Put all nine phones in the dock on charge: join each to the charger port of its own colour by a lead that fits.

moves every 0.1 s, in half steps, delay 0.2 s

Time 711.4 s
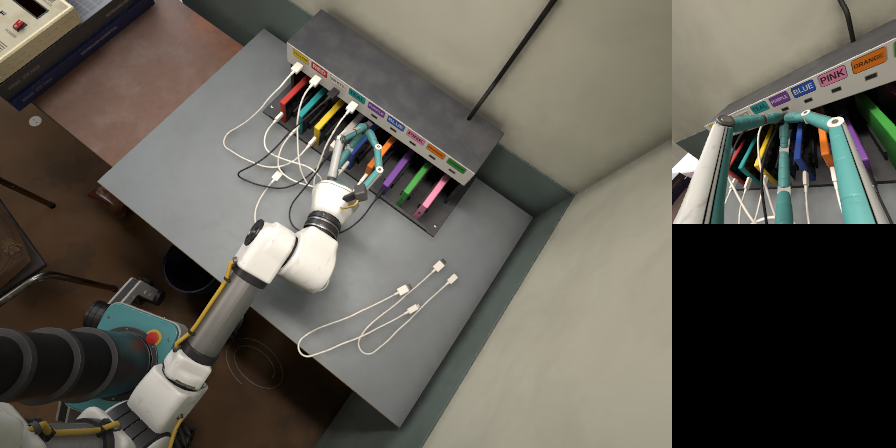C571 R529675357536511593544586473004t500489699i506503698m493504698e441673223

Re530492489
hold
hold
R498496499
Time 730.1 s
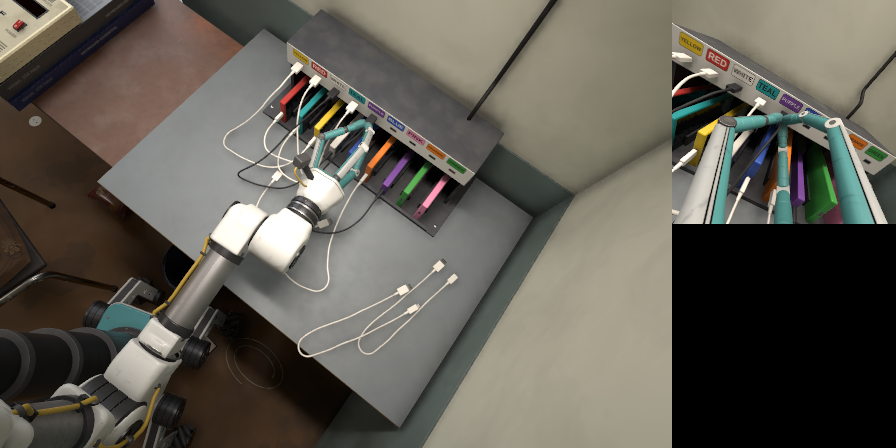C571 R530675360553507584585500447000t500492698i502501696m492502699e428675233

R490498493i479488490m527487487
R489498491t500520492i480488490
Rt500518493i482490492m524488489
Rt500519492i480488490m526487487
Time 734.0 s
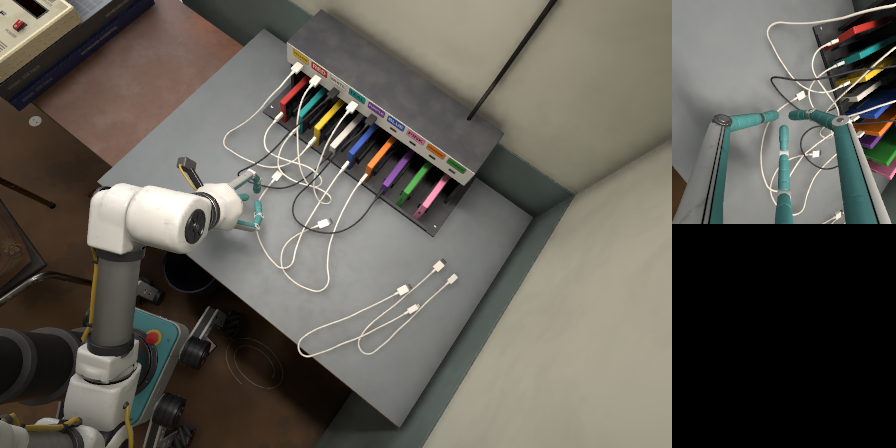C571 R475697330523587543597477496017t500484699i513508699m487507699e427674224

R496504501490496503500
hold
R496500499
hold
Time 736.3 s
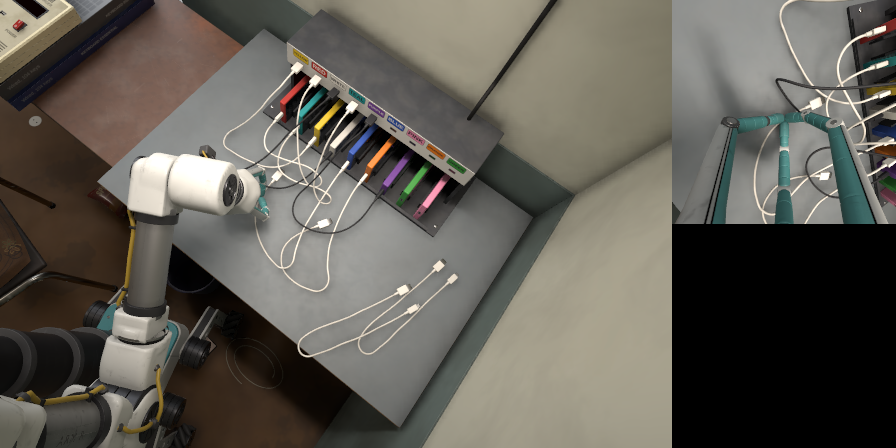C571 R477709335515594532598483505000t500494699i506504700m494504700e434675234

R499502496t500506500i494496499m505496500
R496502495500502500500t500506499i493496498m506496499
R495500489500504500500t500503499i496497498m503497499
R489500483498508501500t500508497i490493496m509494496
R481500472498510501500t500509496i488492495m509493495
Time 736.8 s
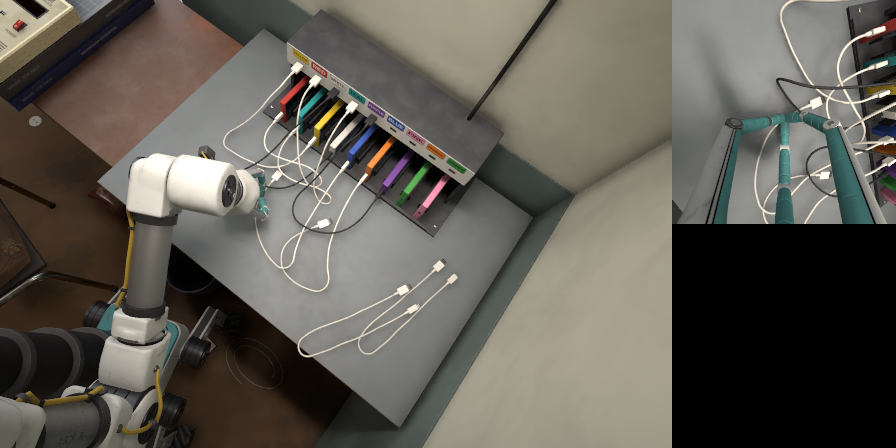C571 R477709335515594532598482505000t500496701i505504701m496504701e433675234

R475500464500514500500
R469500457500516500500t500508497
R464498454500520500500i489493495e457496460
R461498451500522500500
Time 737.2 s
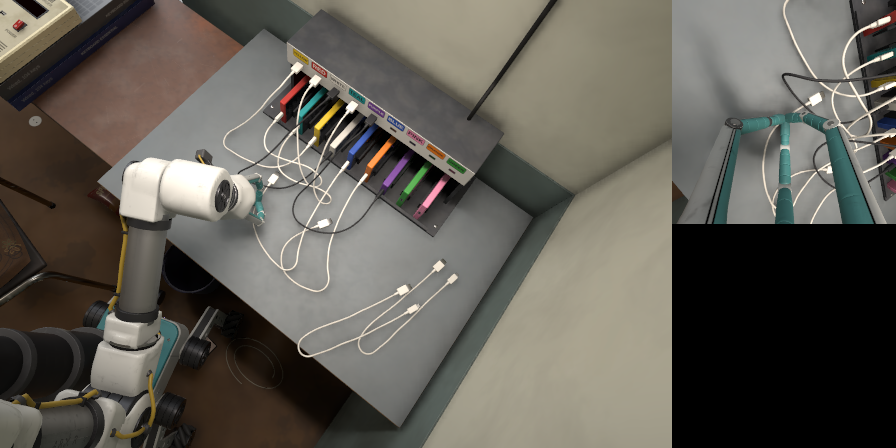C571 R474709331517594530598483499000t500497700i505504701m496505700e428675230

R461498451500522500500
R461500451500522500500
R464500456500518500500
R468500462500516500500
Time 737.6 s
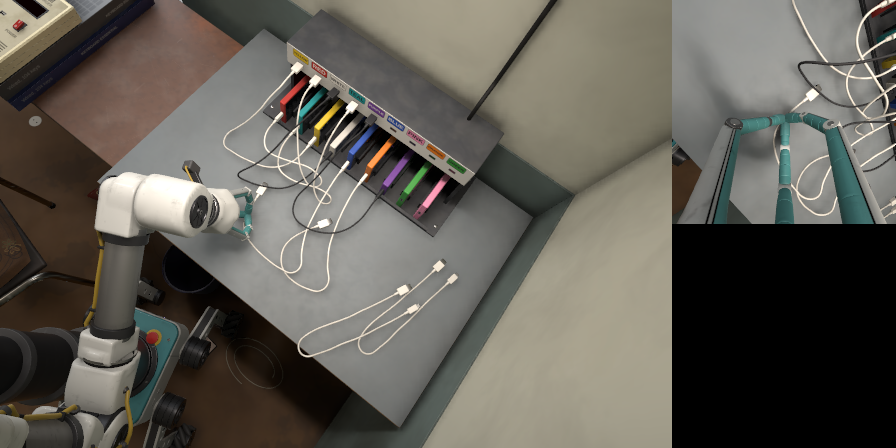C571 R469709323520594529598483488000t500496700i505504701m496504700e420674224

R474500470498512501500
R481502478498508501500
R490502486
hold
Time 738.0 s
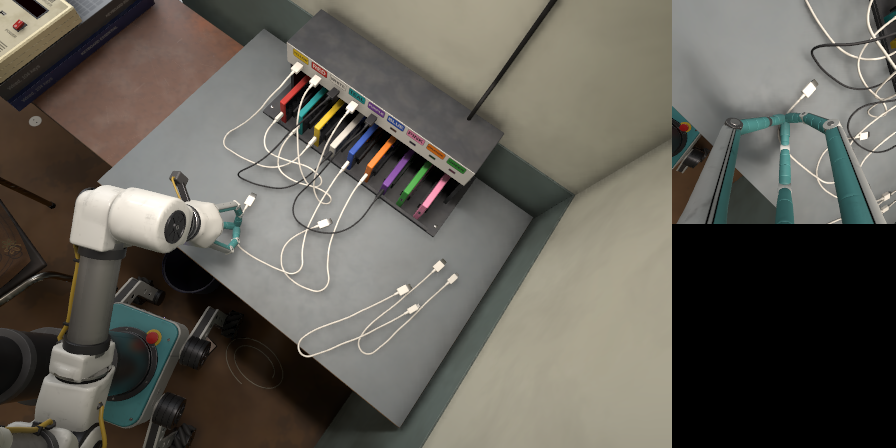C571 R465709318522594527596483480000t500497700i505504701m496505700e415673221

R497502497500502500500
hold
hold
hold
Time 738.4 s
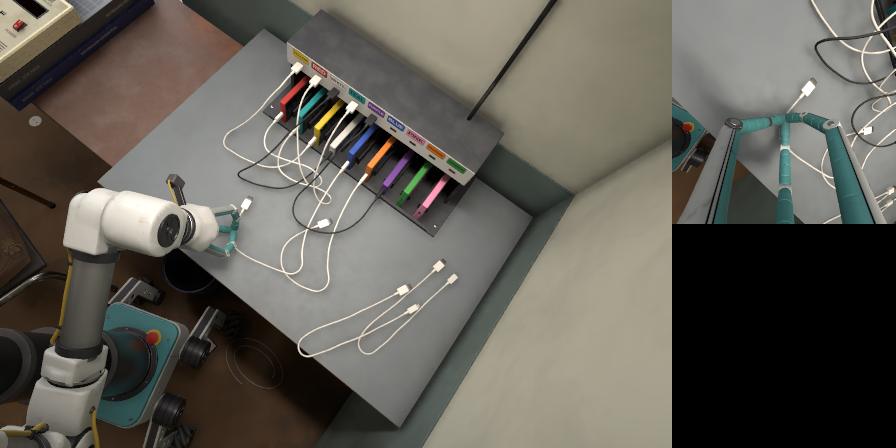C571 R464709316523594526596483478000t500497700i505504701m496505700e413672220

hold
R498498501
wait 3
Rt500507497i490493495m508493496
R498500499t500500499i496497497m502497498
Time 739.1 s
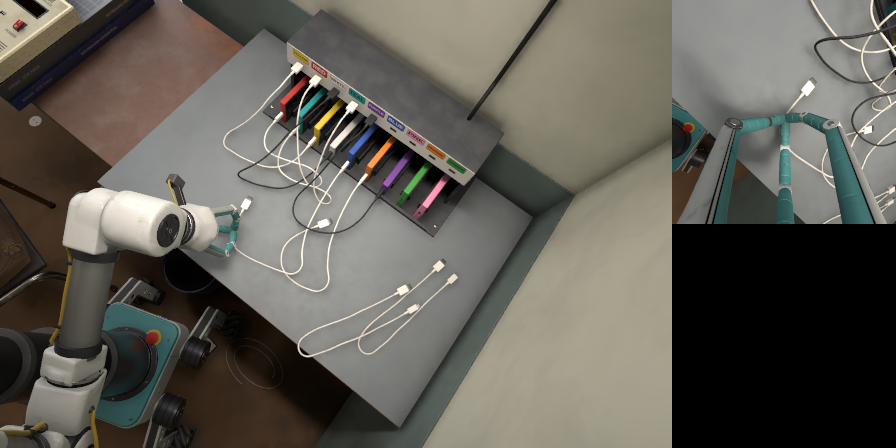C571 R464709316523594526596483478000t500497700i505504701m496505700e413672220

Rt500491499i505502498m494501499
Rt500488500i509505499m490504500
Rt500489500m490504500
Rt500491501m491504500
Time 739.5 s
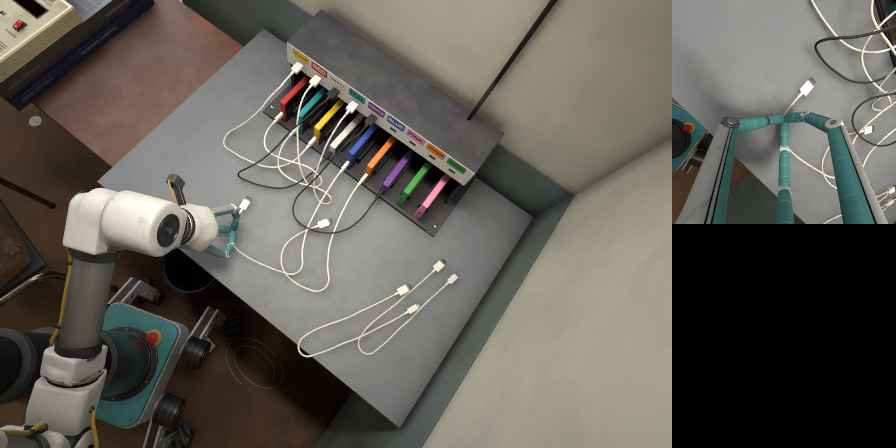C571 R463709316523594526596483478003t500492699i507504699m493504699e413672220

Rt500493501m493503501
Rt500494501
Rm496502501
R498500499t500495501i499499499m496502501
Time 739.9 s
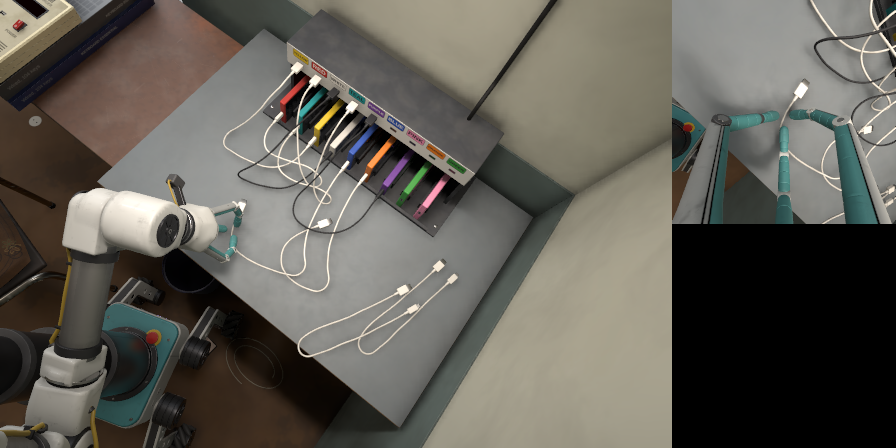C571 R464709316523594526596483478020t500484699i514508700m486508699e413672220

R498496499t500502500i494496498m503498499
R498486499t500504499i493496497m506496498
R498480501502500499500t500505499i494497498
R499476502507500496500t500499501i505503502m498501502
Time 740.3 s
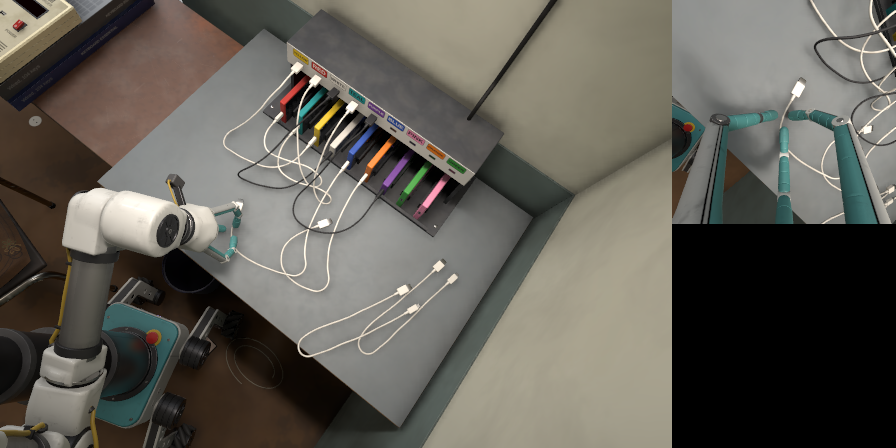C571 R463708316522594526596483478014t500485699i509505698m488507698e413672220

R499476502513500494500
R499476502517500495500
R499476502523498493500m499501500
R499476504527498492500
